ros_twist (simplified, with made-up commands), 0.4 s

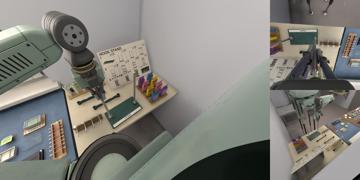R 497 -42 271, 0 0 -100, -5 100 0, 9. Base. Camera 219 -42 591, 53 -35 -77, -56 -83 0

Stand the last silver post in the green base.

twist: {linear: {x: 0.000, y: 0.000, z: -0.006}, angular: {x: 0.00, y: 0.02, z: 0.00}}
gripper: {position: 0.000}
cmd_vel: {linear: {x: 0.000, y: 0.000}, angular: {z: 0.000}}
